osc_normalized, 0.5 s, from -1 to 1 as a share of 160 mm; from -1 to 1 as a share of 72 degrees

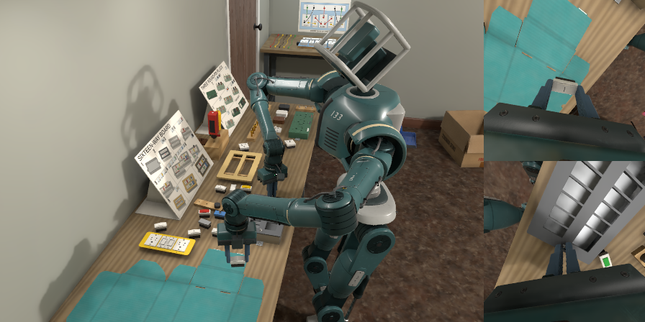R 295 -106 64, 1 1 -100, 89 45 1, 8. L 447 309 140, 0 0 -100, -100 0 0, 44. Base. Camera 467 1213 1047, -4 -85 -53, -100 5 -2

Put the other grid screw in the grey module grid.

[-0.019, 0.000, -0.006, 0.000, 0.000, 0.000, 1.00, 0.000, 0.000, 0.000, 0.000, 0.000, 0.000, 0.45, 0.000, 0.000, 0.000]
